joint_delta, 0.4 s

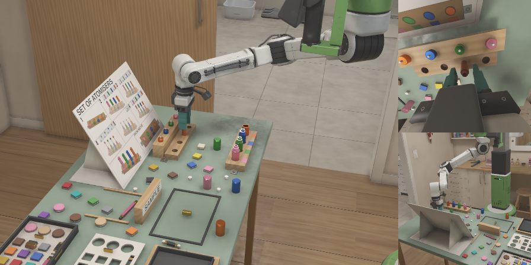R joints 50 68 -97 87 68 -83 36, 891 -107 870, 0 0 -100, 6 -100 0, 38. Torso joints 494. Base. Camera 307 1515 1804, 27 -83 -49, -95 -32 2

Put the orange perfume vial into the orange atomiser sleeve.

R500500500500500500500462
